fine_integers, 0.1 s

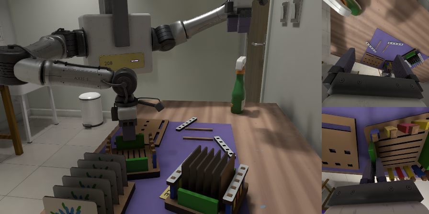R 512 -114 76, 0 1 -100, 96 -28 0, 8. L 451 339 378, 0 0 -100, 95 -31 0, 94. Base. Camera 1218 -311 413, -87 38 -32, 41 91 -3
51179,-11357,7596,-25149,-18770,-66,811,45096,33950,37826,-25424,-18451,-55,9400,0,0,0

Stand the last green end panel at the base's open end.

50615,-11507,5096,-25122,-18750,155,11,44993,33973,37821,-25418,-18447,-46,9400,-12,8,-1
